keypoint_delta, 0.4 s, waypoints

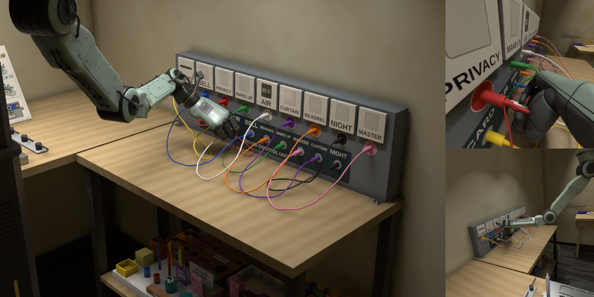R 16 765 1912, 37 85 36, 70 0 -72, 7, tips 22 37 128, 24 75 130, 8 52 90, -13 48 79. Camera 1620, 0 39 92, 100 0 0

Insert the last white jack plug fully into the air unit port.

R500500500505500496495500506t500506500i500495500m500500500r500500500
